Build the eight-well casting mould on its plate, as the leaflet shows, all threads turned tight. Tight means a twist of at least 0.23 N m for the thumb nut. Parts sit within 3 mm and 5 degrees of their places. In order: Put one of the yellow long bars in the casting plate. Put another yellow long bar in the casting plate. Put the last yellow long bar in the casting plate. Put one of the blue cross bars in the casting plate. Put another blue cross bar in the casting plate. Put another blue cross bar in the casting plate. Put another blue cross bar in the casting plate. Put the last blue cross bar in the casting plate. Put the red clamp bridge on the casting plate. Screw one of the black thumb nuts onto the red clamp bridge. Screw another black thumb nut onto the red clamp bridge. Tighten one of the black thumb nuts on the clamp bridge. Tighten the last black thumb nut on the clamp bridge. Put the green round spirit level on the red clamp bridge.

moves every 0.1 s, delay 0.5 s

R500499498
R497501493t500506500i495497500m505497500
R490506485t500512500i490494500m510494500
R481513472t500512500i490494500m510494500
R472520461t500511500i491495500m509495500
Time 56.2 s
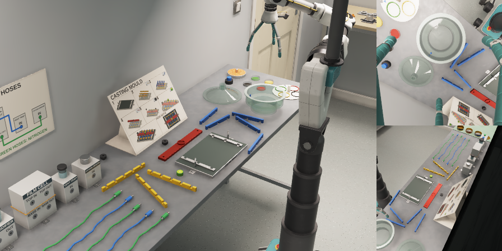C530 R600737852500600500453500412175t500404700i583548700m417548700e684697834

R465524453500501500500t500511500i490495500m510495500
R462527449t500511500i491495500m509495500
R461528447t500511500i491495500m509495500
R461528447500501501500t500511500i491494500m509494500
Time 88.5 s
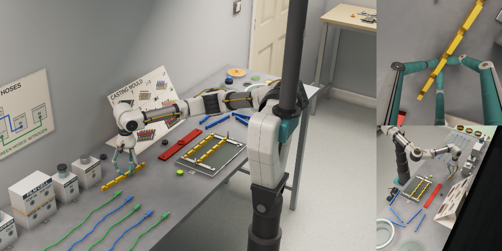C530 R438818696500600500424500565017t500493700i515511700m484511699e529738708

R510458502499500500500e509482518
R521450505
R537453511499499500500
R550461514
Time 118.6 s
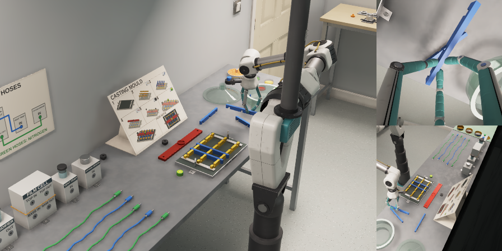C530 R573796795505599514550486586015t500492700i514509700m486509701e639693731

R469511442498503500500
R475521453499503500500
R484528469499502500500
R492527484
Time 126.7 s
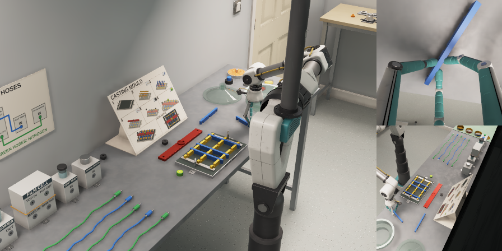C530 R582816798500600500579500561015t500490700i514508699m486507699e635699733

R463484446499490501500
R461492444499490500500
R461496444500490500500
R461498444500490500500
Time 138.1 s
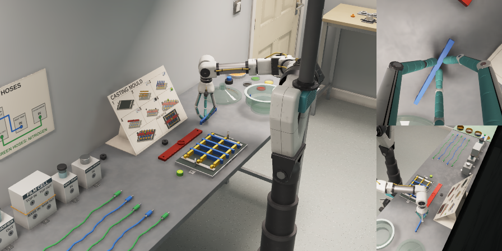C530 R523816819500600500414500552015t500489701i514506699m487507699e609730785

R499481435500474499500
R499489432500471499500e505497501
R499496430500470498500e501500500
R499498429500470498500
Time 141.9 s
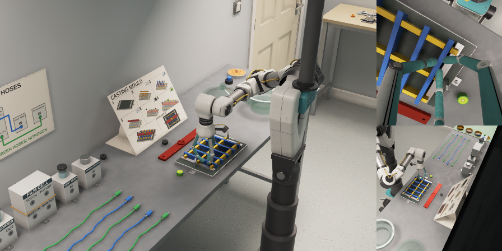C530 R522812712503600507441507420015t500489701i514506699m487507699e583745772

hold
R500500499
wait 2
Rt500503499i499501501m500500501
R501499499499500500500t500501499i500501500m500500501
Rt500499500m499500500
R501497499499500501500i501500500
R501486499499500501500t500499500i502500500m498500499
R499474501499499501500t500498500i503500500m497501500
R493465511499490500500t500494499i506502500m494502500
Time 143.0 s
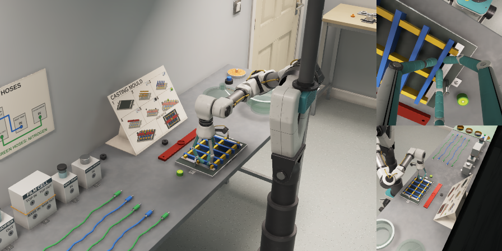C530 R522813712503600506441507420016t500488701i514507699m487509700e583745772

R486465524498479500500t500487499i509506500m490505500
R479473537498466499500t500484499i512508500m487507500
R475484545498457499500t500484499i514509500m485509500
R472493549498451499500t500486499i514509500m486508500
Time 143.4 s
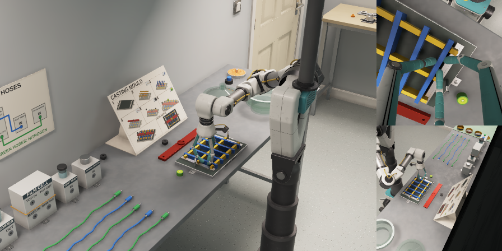C530 R522810712502600505441505419020t500486701i516508699m485509699e584744773

R471497550498449500500i508505500m492505500
R471499550498448500500i502502500m498501500
R472500550499448500500i498499500m502499500
R472504549499448500500
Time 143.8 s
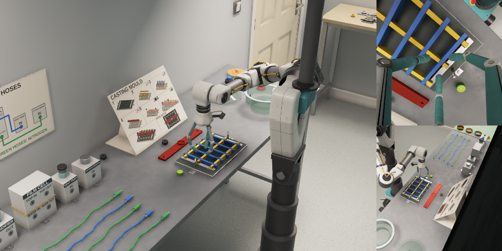C530 R516800722502600503469504405054t500468700i530516699m470517699e585735778

R473509548499448501500m502499500
R475517544499451501500
R479525538499457501500e496497499
R486528526500470501500
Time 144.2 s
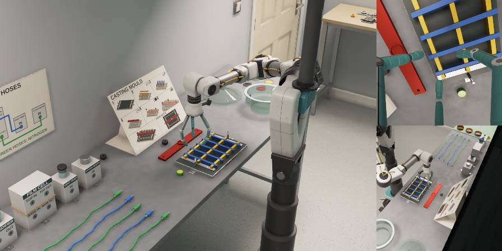C530 R506800739501600501526501403071t500459699i537521699m463521699e586729781

R492526514500483501500
R497517504
R500508500
hold
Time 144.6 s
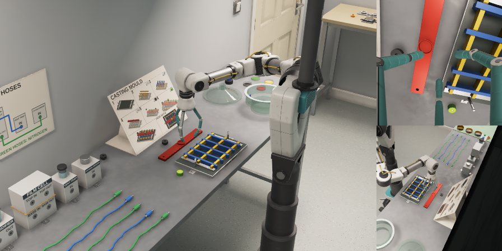C530 R498805754501600500573499432069t500459699i536520699m465520699e585727781

hold
hold
R501506498
R501513498
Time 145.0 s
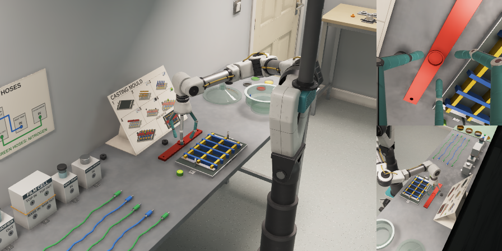C530 R495812758500600499583499444069t500459699i536520699m465520699e584728780

R501518498
R500516499
R500511499
hold
hold
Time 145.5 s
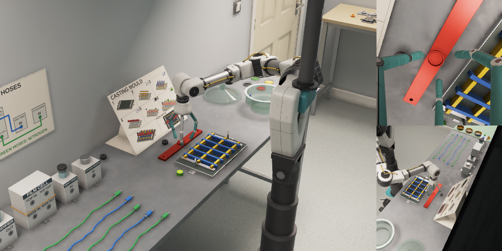C530 R495813758500600499583500444069t500459699i536520699m465520699e584729780

hold
hold
Rt500514500i491495500m508495500
hold
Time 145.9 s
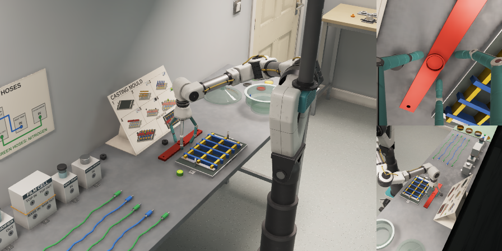C530 R495819758500600499582500443069t500459699i536520699m465520699e584731779

Ri492495500m506497500
Rt500512500i495496500m505497500
Rt500514499i494494499m507495500
Rt500516498i493492498m508492499
R501499498t500518496i492489497m509489498
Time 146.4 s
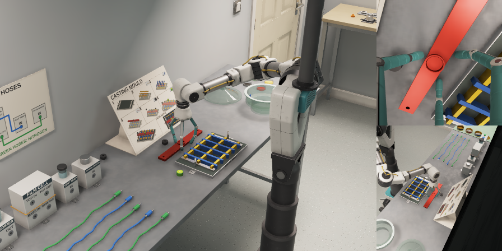C530 R495819758500600499583500444057t500466699i531518700m469518699e584731779

Rt500520495i491486497m508485497
Ri491484496m508483496
hold
hold
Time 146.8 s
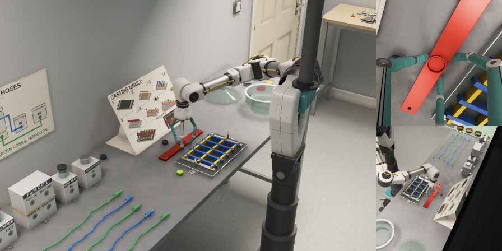C530 R495819758500600499583500443052t500471701i528519700m472519700e584731779

R500486499
R502472498
R508454494
R518444488
R533445479
R545454471
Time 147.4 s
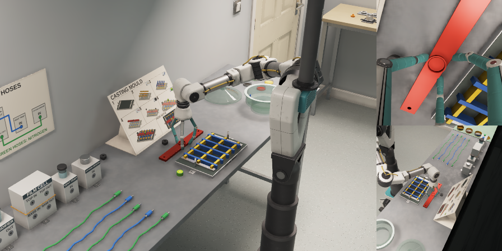C530 R496819758500600499583500444050t500470701i527518700m473518700e584731779

R555471465
R560485463e540493510
R560497463e539496508
R555504466e535499505
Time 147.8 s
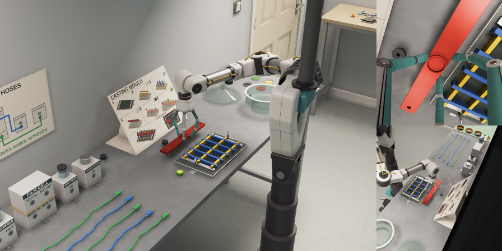C530 R500803755499600500582500443050t500470701i527518700m473517700e588725783

R542510473e528502503
R528513481
R514510490
R506505495499500499500
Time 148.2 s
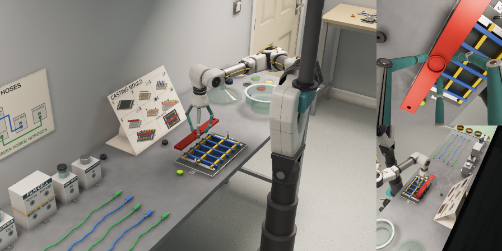C530 R519797744499600500582501443050t500470701i527518700m473517700e600722786

hold
hold
R500498498
hold
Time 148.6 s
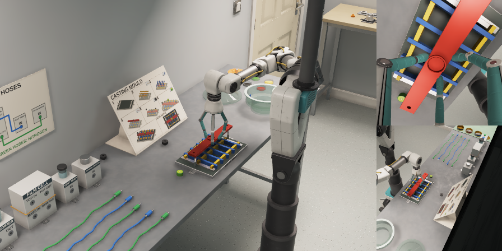C530 R530801737500600500583500444050t500470701i527518700m473517700e607723787

hold
R501497498501499502500
R502497498502499503500
R502500498502499503500
R502504498
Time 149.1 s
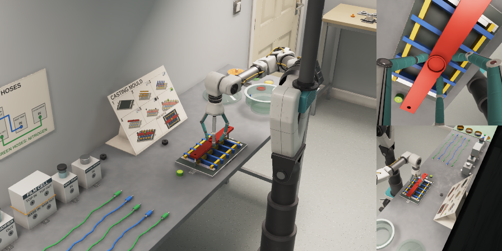C530 R531801737500600499582499443050t500470701i527518700m473517700e607723787

R501508498
R501510499
R501511498
R500511498
R500511498
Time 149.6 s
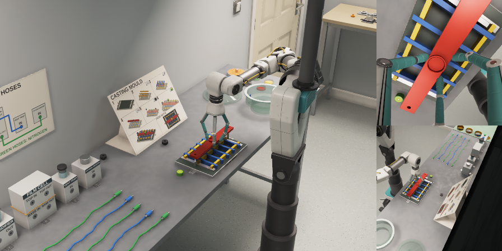C530 R531802737498600500583502444050t500470701i527518700m473517700e609724787

R500510499
R501507499
R501504499
hold
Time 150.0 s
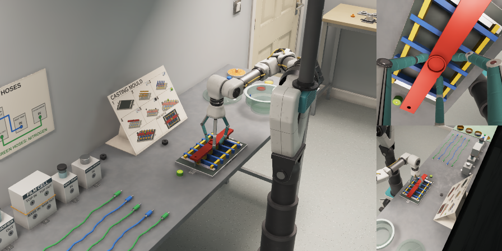C530 R531806737497600500583502444050t500470701i527518700m473517700e609726786

R500500498
hold
hold
Rt500503499i500498500m500499500
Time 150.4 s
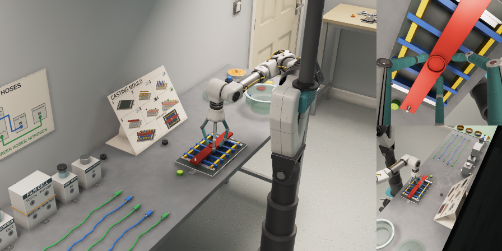C530 R531809737498600500583502444050t500470701i527518700m473517700e609727786

Rt500501500i500499500
Rt500501500i501500500m499500500
R500498499t500499500i501500500m499500500
R500498499500500499500i501500500m498500500
R500497499t500498500i502501500m498501500
R500490502t500494499i505502500m495502500
R499483508500502500500t500489499i511505500m490504500
R498481523500510500500t500490499i511504500m490504500
R496486538500520499500
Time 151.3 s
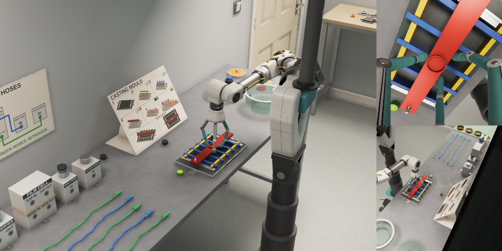C530 R531810737497600500583502444054t500468701i529519700m472519700e609727786

R495492550499532499500i501500500m499500500
R494496556499540499500i498499500
R494498557500544500500t500501500
R494499557500546500500i498499500
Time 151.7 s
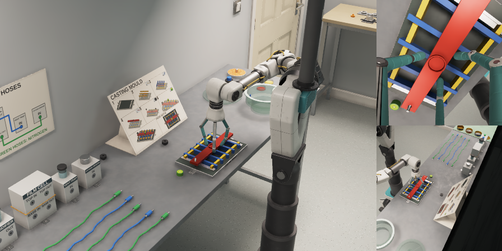C530 R531807739498600500582502443072t500458700i537523700m464522700e610725787

R493499556500546500500
R493500557500546500500e505494501
R494501556500543499500
R495503553501539499500
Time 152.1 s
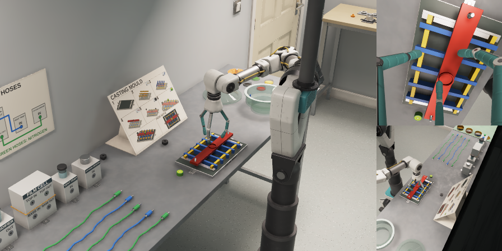C530 R529804755499600500558500418078t500455700i540523700m461523700e615722788

R496506542501528500500
R497509530501516500500
R498507516
hold
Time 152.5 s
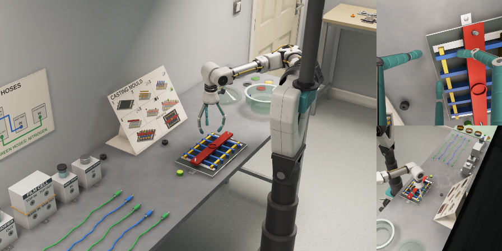C530 R526805774500600499509499400077t500456700i538523700m461523700e617720788

hold
hold
hold
hold
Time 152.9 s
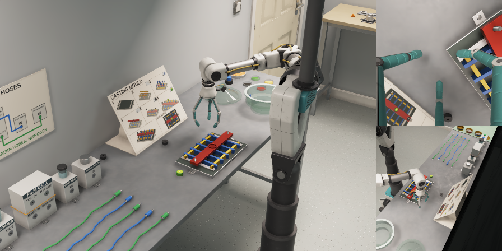C530 R525807788500600500478500402077t500456700i538522700m461523700e615721788

hold
B502503500
B504510500
B508519500
B511527500
B514535500
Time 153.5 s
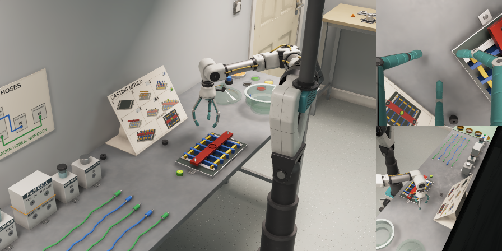C530 R524808789500600500478500403077t500456700i538522700m461523700e615721788

B516542500
B519548500
R500498498 B522553500
B524557500
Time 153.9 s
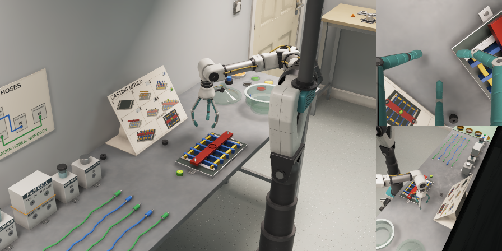C530 R521808787500600500478500403077t500456700i538522700m461523700e609721783

B525561500
B527565501
B528568501
B528570500
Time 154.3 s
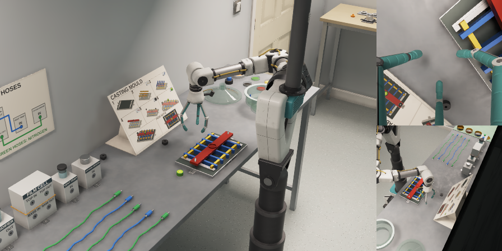C530 R506808773500600500478500402077t500456700i538522700m461523700e593721770

B528570500
B528569500
B528568500
B527566500
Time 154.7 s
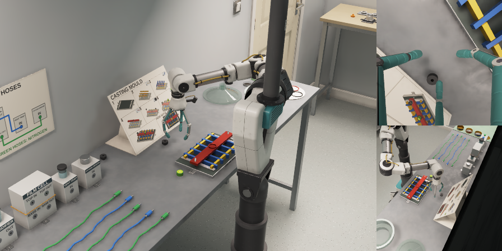C530 R484808756500600500478500402077t500456700i538522700m461523700e571721752

B526563501
B524558501
B522553500
B519548500
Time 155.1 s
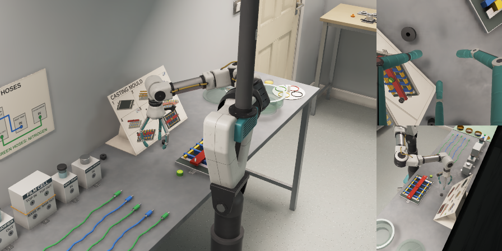C530 R460808736500600500478500402077t500456700i538522700m461523700e548721732

B517542500
B514535500
B511527500
B508520500
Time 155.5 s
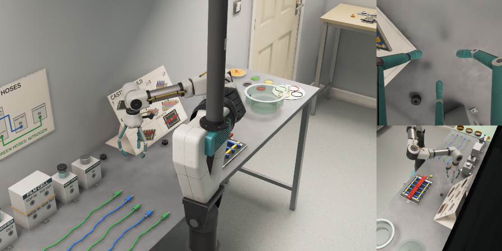C530 R439808718500600500478500402077t500456700i538522700m461523700e528721716

B505512500
hold
hold
hold
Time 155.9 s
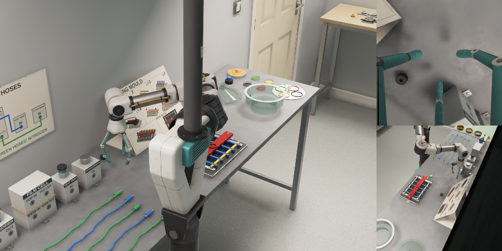C530 R425808707500600500478500402077t500456700i538522700m461523700e516721705

hold
hold
hold
hold
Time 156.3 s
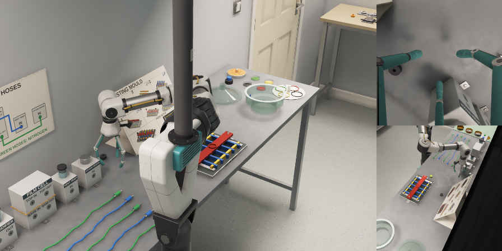C530 R422808704500600500478500402077t500456700i538522700m461523700e513721703

hold
hold
hold
R494498508
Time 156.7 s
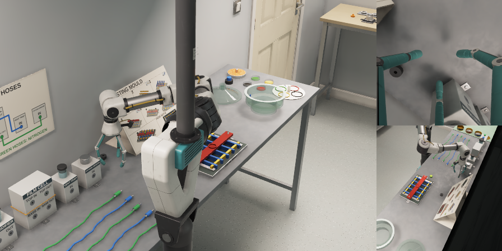C530 R422808705500600500478500402077t500456700i538522700m461523700e513721703

R487499519
R477499535
R470500545
R467501550
